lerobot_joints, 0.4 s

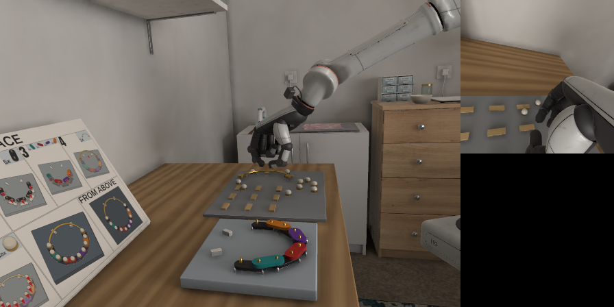R joints 32 -2 119 -21 29 34, 550 -286 75, 20 12 -97, 53 -85 1, 6, tips 24 47 155, 25 87 157, 9 62 105, -14 57 94, -31 56 85. Torso joints 343. Base. Camera 812 626 334, -17 -96 -22, -98 18 -6
{"j1.pos": 31.6, "j2.pos": -2.1, "j3.pos": 118.9, "j4.pos": -21.1, "j5.pos": 28.6, "j6.pos": 34.4, "grip.pos": 4, "thumb_x.pos": 24.1, "thumb_y.pos": 47.3, "thumb_z.pos": 154.7, "index_x.pos": 25.4, "index_y.pos": 86.8, "index_z.pos": 157.2, "middle_x.pos": 8.6, "middle_y.pos": 61.8, "middle_z.pos": 105.1, "ring_x.pos": -13.9, "ring_y.pos": 57.3, "ring_z.pos": 93.9, "little_x.pos": -30.6, "little_y.pos": 55.8, "little_z.pos": 85.0, "t1.pos": 342.8, "forward.pos": 0.0, "left.pos": 0.0, "turn_left.pos": 0.0}

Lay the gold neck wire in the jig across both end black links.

{"j1.pos": 32.0, "j2.pos": 4.6, "j3.pos": 111.3, "j4.pos": -51.3, "j5.pos": 45.2, "j6.pos": 73.8, "grip.pos": 4, "thumb_x.pos": 24.1, "thumb_y.pos": 47.4, "thumb_z.pos": 154.7, "index_x.pos": 25.3, "index_y.pos": 86.4, "index_z.pos": 157.1, "middle_x.pos": 8.3, "middle_y.pos": 62.3, "middle_z.pos": 104.9, "ring_x.pos": -14.0, "ring_y.pos": 57.3, "ring_z.pos": 94.1, "little_x.pos": -30.4, "little_y.pos": 55.8, "little_z.pos": 85.0, "t1.pos": 342.8, "forward.pos": 0.0, "left.pos": -0.2, "turn_left.pos": 0.0}
